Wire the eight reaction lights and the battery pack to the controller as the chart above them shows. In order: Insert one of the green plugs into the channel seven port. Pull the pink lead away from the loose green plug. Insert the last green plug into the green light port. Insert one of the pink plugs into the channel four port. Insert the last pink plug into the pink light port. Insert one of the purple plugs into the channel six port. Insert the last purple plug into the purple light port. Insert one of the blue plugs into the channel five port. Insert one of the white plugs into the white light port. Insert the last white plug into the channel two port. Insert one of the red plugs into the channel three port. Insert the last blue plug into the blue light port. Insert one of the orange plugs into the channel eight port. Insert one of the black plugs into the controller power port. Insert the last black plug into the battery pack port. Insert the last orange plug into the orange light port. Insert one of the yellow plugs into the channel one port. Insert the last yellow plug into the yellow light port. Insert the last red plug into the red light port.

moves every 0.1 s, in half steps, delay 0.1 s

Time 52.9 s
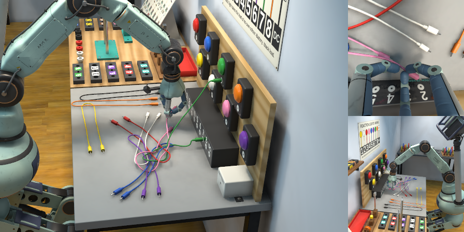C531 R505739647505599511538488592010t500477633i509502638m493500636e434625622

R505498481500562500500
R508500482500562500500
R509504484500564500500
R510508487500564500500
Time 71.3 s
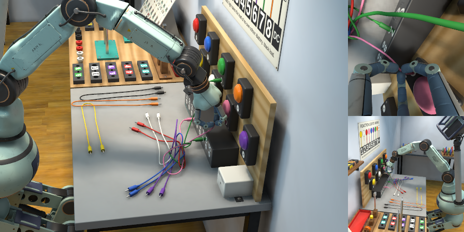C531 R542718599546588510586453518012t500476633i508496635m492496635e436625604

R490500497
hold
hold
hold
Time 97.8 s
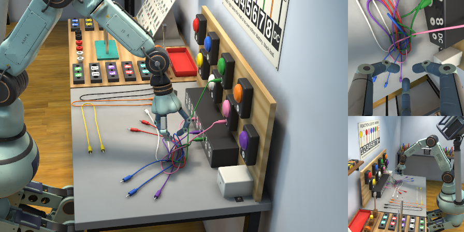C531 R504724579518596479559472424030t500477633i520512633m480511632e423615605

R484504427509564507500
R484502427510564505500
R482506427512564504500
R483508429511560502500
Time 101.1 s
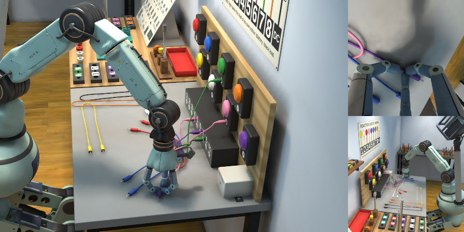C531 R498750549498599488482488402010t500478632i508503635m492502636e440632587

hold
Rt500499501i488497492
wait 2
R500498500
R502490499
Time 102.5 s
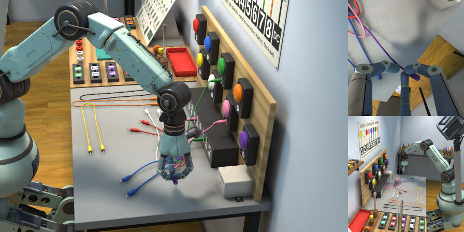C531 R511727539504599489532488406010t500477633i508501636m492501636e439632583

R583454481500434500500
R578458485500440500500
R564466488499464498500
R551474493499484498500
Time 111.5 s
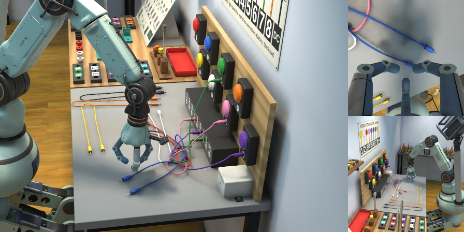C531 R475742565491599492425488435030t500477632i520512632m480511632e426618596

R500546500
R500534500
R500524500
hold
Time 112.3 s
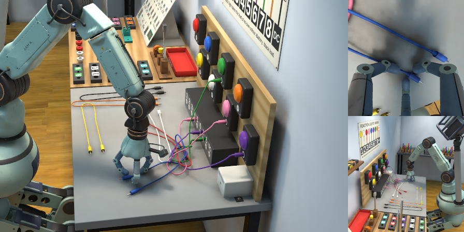C531 R475750565492599492425489435030t500478631i520512632m480511632e430621594

hold
Ri492495502m508496502
Ri491495500m509495500
Ri490495498m510494498
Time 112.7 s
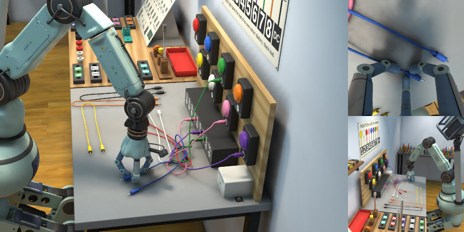C531 R475750565492599493425489435017t500478632i512506635m488507635e430621594

Ri490495497m510494497
Ri489495496m511495495
Ri488496495m513495493
Ri488498494m512496493
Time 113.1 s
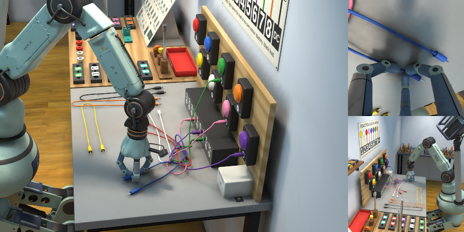C531 R475750565492599492425489435010t500477632i508502636m492502636e430621594

Rm512497493
hold
hold
R500498500
R500490500
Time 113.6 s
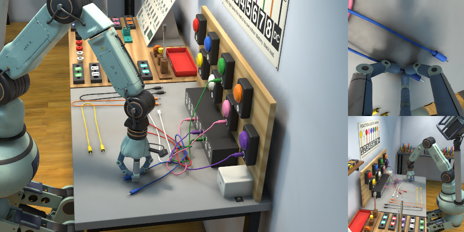C531 R475749565491599492425489435010t500477632i508502636m492502636e430621595

R501482502
R501472504
R504462509500498500500
R506454515500492500500
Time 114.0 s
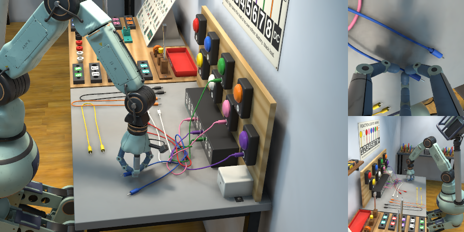C531 R476744566491599492425488435010t500477633i508501636m492502636e427618596

R506450521498466501500
R508450525498438501500
R509456533500428500500
R509462539501424502500
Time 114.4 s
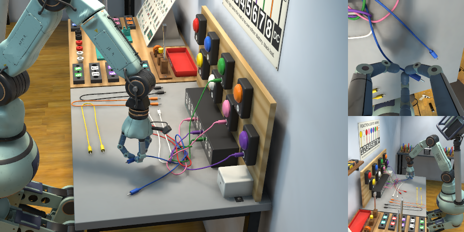C531 R477733571495599489455488411010t500477633i508502636m492502636e420613601

R509468544501424502500
R508472548500424500500
R507478551500426500500
R508480553500424500500
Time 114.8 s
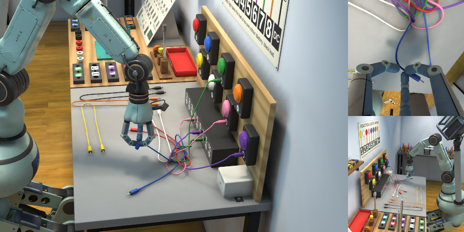C531 R479727581502599488510487401010t500477633i508502636m492502636e414609606

R508484553500424500500
R508488553501426502500
R510490554501426502500
R513492555502424499500
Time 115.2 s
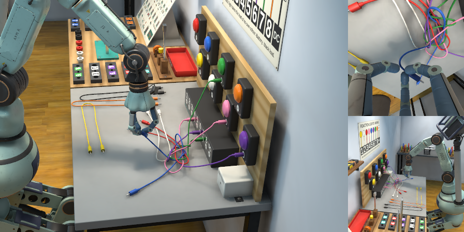C531 R481724593508599490562487423010t500477633i508502636m492502636e410607609

R514496552502424499500
R514498552500424500500
R519500553500424500500
R520502552500424500500
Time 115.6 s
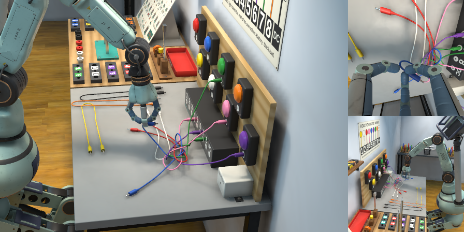C531 R485724605512599496594487469010t500477633i508502636m492502636e409607610

R522506550501426502500
R522508550501426502500
R524510551502424499500
R523512549502424499500
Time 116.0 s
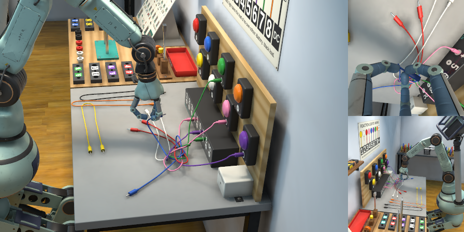C531 R489725616512599503596488524010t500477633i508502636m492502636e414609612

R523512549500424500500
R523512549500430500500
R523512549502456499500
R522510545502484499500
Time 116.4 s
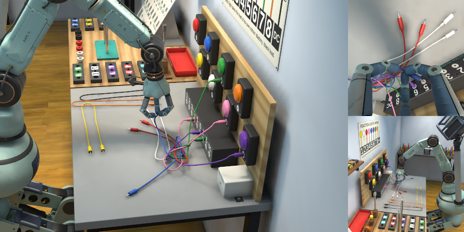C531 R494728627509599508575488565010t500477633i508501636m492502636e420613614

R518508536
R515508526500502500500
R521514509500516500500
R533524496502534499500
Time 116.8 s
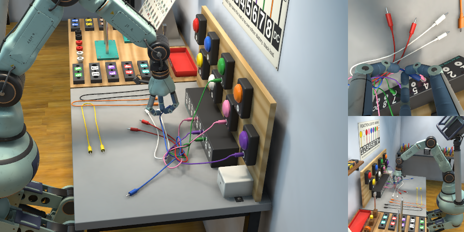C531 R498730632509599508577488563010t500477633i508501636m492502636e424616616

R548536490502550499500
R554544490500558500500
R549542494499552498500
R540534497501538497500
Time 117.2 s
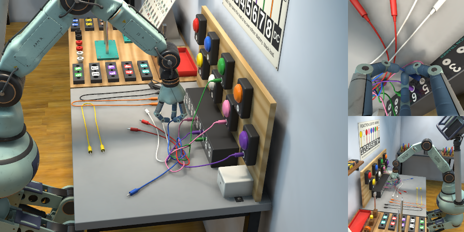C531 R509739630511599504595488529010t500477633i508501636m492502636e434624617

R526526501501522497500
R516516502
R507508502
hold
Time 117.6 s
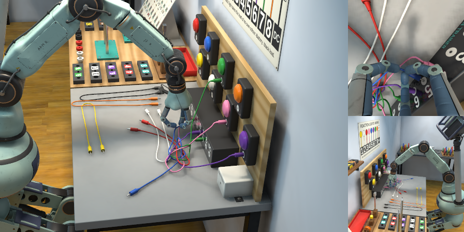C531 R513743631512599503597487520010t500477633i508501636m492502636e438627618

R500500500
hold
hold
R503504497
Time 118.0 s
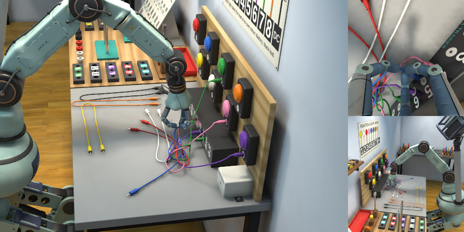C531 R513743631513599503597487520010t500477633i508501636m492502636e438627618

R507508495
R510510494
R513510495498500501500
R513510495
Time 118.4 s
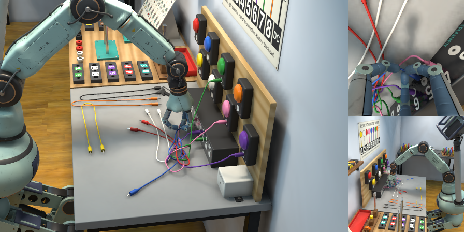C531 R515745629512599503597487520010t500477633i508501636m492502636e440629618

R511510496
R507502497
R504492500
R505488502
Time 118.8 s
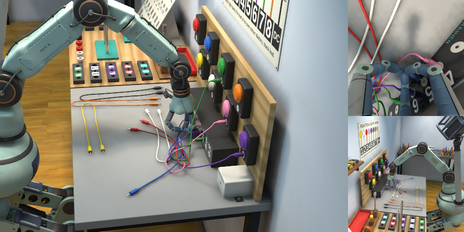C531 R517745629512599502597488520010t500477633i508500636m492500636e441631617

R505488502
R508486503502500493500
R510486505502500484500
R515490505505500474500
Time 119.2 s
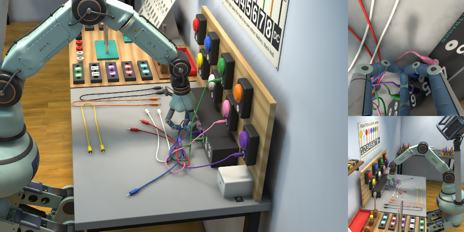C531 R518743629517598503596483520010t500476633i508499635m492499635e439629617

R517494504508500467500
R521496505508500460500
R527494504507500458500
R532494505504500473500
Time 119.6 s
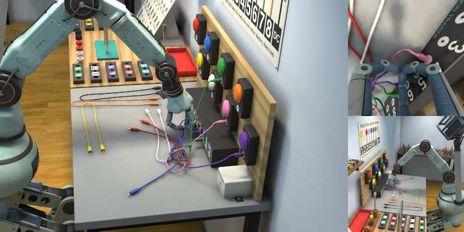C531 R521742630541591508589458518013t500475634i508495634m492495634e435624617

R529494504502500489500i489506496m512505496
R528494506i488507496m512506496
hold
Rm512508496
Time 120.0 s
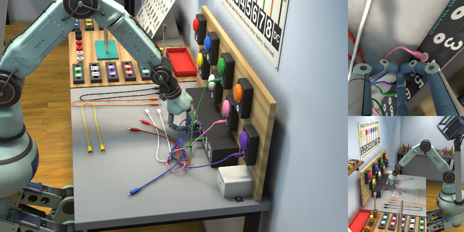C531 R522742630544589509587455518018t500473634i508491632m492491632e435625616

hold
hold
R507496502
R493498498
R488498496
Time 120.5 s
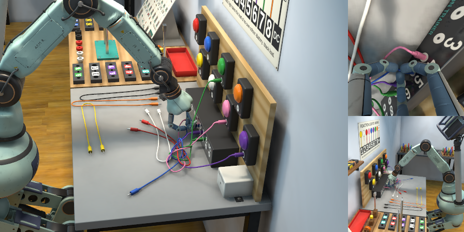C531 R522742630545589509587454518015t500474634i508493633m492493633e434624616

R488498496
R491498499
hold
hold
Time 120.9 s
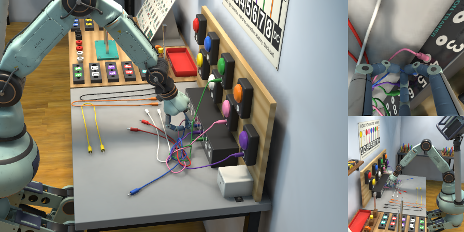C531 R520742630546589509587454518010t500477633i508500636m492500636e433623616

hold
Rt500501500i513512496m486512496
R499496498i516514494m484514494
R500494500i516515494m483515494
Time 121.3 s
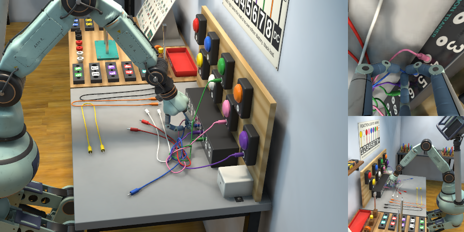C531 R519742630546589509587453518022t500477633i515508632m485508632e432622616

R498494501i507505499m493506499
R494484500i500500502m500500502
R486470497t500499500i497497503m503498503
R472452494m503498502
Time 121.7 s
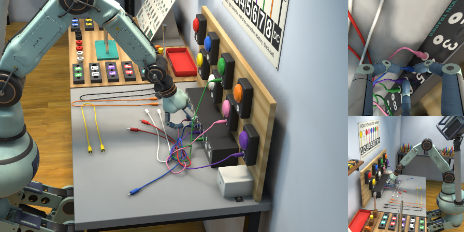C531 R518738630546588509587453518032t500478633i522513632m478513632e430620616

R460440492500498500500
R465446503499488503500m501499500
R479460517498474507500
R484472530496454512500
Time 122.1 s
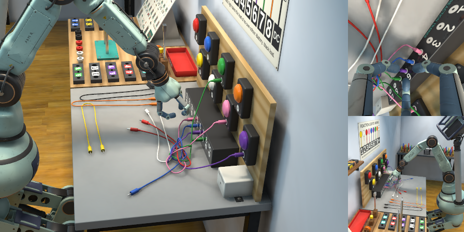C531 R511727630543589513585455527030t500477633i520511633m480512633e420613614

R480478538493440516500
R478484543492434514500
R477492546492432512500
R475498546490434513500
